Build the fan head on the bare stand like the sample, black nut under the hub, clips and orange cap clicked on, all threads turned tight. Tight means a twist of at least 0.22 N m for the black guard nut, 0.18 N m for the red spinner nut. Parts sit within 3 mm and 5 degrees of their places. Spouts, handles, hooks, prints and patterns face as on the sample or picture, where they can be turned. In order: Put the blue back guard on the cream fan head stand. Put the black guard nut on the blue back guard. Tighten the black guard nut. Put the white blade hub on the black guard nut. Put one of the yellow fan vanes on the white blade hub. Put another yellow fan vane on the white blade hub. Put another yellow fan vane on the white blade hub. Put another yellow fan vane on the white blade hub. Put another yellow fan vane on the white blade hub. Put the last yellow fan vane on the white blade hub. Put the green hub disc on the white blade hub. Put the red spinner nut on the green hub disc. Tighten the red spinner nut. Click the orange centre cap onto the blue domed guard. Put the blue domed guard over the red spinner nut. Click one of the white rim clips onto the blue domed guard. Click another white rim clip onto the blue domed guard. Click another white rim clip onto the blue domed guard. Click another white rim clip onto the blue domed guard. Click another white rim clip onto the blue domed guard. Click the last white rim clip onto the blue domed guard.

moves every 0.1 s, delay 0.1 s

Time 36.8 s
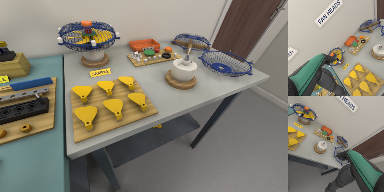C544 R575501299499600500484500599096t515488623i521606624m504606625r487607622l472604602e620501219 L476488318500600501516501401096t515512623i521394624m504394625r487393622l472396602e416482254 E490526

hold
R500497499 L500497499
R500492498e503497503 L500492498e501500506
R500486498501500500500e505492505 L500485497501500500500e501497508
R500481498e506485502 L501480497e502491506
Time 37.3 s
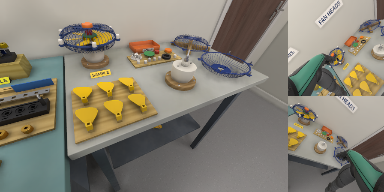C543 R574501300499600500484499599096t515488623i521606624m504606625r487607622l472604602e620502220 L476487318500600501516501401096t515512623i521394624m504394625r487393622l472396602e417484255 E490526

R500478497e504478500 L501477497e504487504
R500474498e502474499 L500474498e507485503
R500475499e501474499 L500476500e506485502
R500479501e502476498 L500479501e505484500
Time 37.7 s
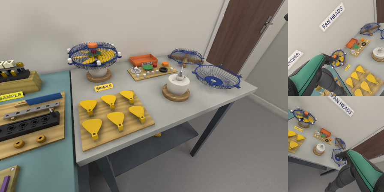C540 R573503305499600501484499599096t515488623i521606624m504606625r487607622l472604602e621505227 L475489323500600502516502401096t515512623i521394624m504394625r487393622l472396602e418490263 E490526

R500480501e502477497 L500480501e503483499
R500480500e502477496 L500480500e503484499
R500479499e501476496 L500480499e504484499
R500481500e501477496 L500481500e503484498
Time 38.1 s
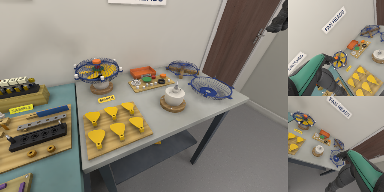C537 R572505311499600501484499599096t515488623i521606624m504606625r487607622l472604602e620506231 L474491329500600502516501401096t515512623i521394624m504394625r487393622l472396602e419495268 E490526

R500481501e501477497 L500481501e504484498
R500481501e501478497 L500481501e503484498
R500481500e501477497 L500482500e503485499
R499479500e500475497 L500480500e504484499
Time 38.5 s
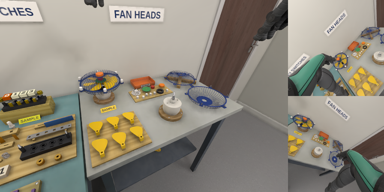C534 R572508316499600501484499599096t515488623i521606624m504606625r487607622l472604602e620507235 L473494334500600501516501401096t515512623i521394624m504394625r487393622l472396602e420499272 E490526

R499479500e500475497 L500479501e505483499
R499480500e500476498 L500480501e505484499
R500481501e500477498 L499481501e504485500
R500481502e500477498 L499482501e504486500
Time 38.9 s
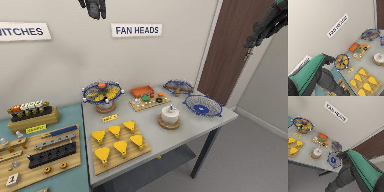C532 R570510321499600501483499599096t515488623i521606624m504606625r487607622l472604602e619505239 L472496339500600501517501401096t515512623i521394624m504394625r487393622l472396602e422502276 E490526

R500481501e500478499 L500482501e505486500
R500483501e501480500 L500484501e506488501
R500487501500500500500e502483500 L500487501e504491503
R500492501e502488501 L500492501499500500500e504496504
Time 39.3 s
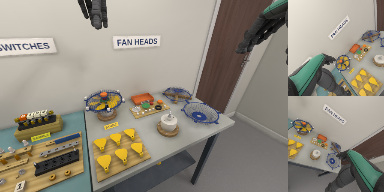C530 R570512325499600501483499599096t515488623i521606624m504606625r487607622l472604602e619507242 L471498342500600501517501401096t515512623i521394624m504394625r487393622l472396602e423506280 E490526

R499498501e501496502 L500498501e504502504
hold
hold
R500497500500500500500
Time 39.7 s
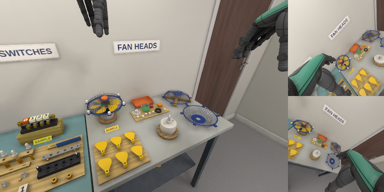C530 R569514326499600500483499599096t515488623i521606624m504606625r487607622l472604602e619507243 L471501344500600500517500401096t515512623i521394624m504394625r487393622l472396602e424509282 E490526

L500498499
hold
B501496501
B503489503
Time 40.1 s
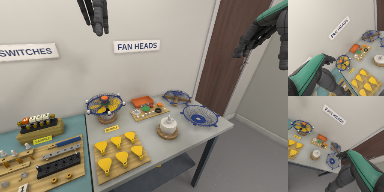C530 R569514326499600500483500599096t515488623i521606624m504606625r487607622l472604602e619507243 L471501344500600500517500401096t515512623i521394624m504394625r487393622l472396602e424509282 E490526

B506481506
R505501502 B508474508
B509467510
B511461512
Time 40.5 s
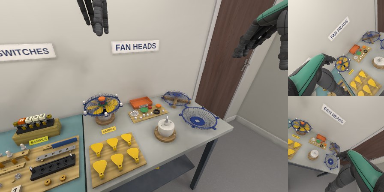C530 R570513326499600500483499599096t515488623i521606624m504606625r487607622l472604602e618507242 L471500344500600501517500401096t515512623i521394624m504394625r487393622l472396602e423509282 E490526

B513456514
R501500500 B515451515
B516446517
B518442518
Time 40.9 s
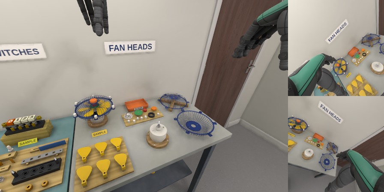C530 R570514326499600501483499599096t515488623i521606624m504606625r487607622l472604602e617507241 L471500344500600501517501401096t515512623i521394624m504394625r487393622l472396602e422509282 E490526

B519439519
B519437520
B520435520
B520434520
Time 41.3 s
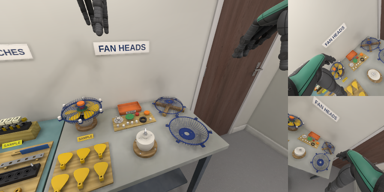C530 R570514326499600500483500599096t515488623i521606624m504606625r487607622l472604602e616507240 L471500344500600500517500401096t515512623i521394624m504394625r487393622l472396602e421509281 E490526

B520434521
B520435521
B519437519
B518440518
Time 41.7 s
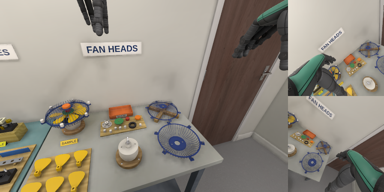C530 R570514326499600500483499599096t515488623i521606624m504606625r487607622l472604602e616507240 L471500344500600500517500401096t515512623i521394624m504394625r487393622l472396602e421509281 E490526

B517443518
B516447517
B514452515
B513457513
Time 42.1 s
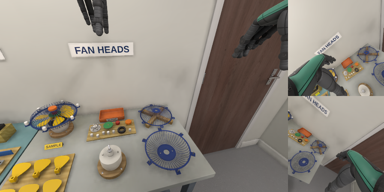C530 R570514326499600500483500599096t515488623i521606624m504606625r487607622l472604602e616507241 L471500344500600500517500401096t515512623i521394624m504394625r487393622l472396602e421509281 E490526

B511462512
B509469510
B507476507
B505483505
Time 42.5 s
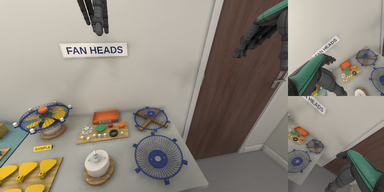C530 R570514326499600500483500599096t515488623i521606624m504606625r487607622l472604602e617507241 L471500344500600500517500401096t515512623i521394624m504394625r487393622l472396602e422509281 E490526

B503490503
hold
hold
hold
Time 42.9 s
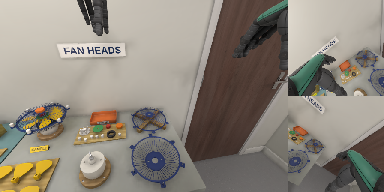C530 R570514326499600500483500599096t515488623i521606624m504606625r487607622l472604602e619507243 L471500344500600500517500401096t515512623i521394624m504394625r487393622l472396602e424509282 E490526

hold
hold
hold
hold
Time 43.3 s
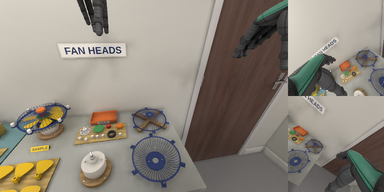C530 R570514326499600500483499599096t515488623i521606624m504606625r487607622l472604602e619507243 L471500344500600500517500401096t515512623i521394624m504394625r487393622l472396602e424509282 E490526

hold
hold
E506504
E526518
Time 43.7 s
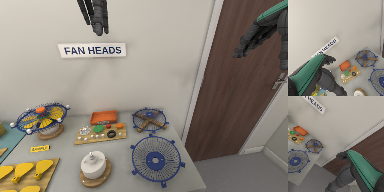C530 R570514326499600500483499599096t515488623i521606624m504606625r487607622l472604602e619507243 L471500344500600500517500401096t515512623i521394624m504394625r487393622l472396602e424509282 E490526

E555538
E578554
E582557
E563544
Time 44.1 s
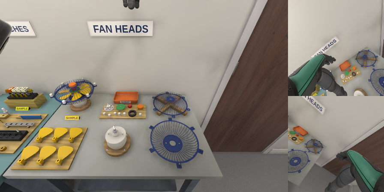C539 R590510308499600501507499600096t515488623i521606624m504606625r487607622l472604602e619504216 L499497348500600500493500400096t515512623i521394624m504394625r487393622l472396602e438506299 E503535

hold
hold
hold
hold
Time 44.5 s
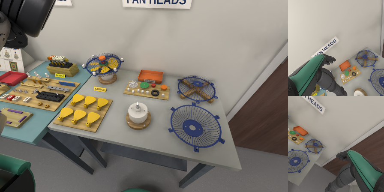C546 R602508293499600501523499597096t515488623i521606624m504606625r487607622l472604602e615501197 L519495348500600500477500403096t515512623i521394624m504394625r487393622l472396602e451503309 E513542

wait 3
Lm500502500
Li498500500m500519499r500511501l500502501
Li496500500m500544485r500542494l502524507
Li495500500m501554462r502563467l506554496
Lm502540457r503550448l507560468
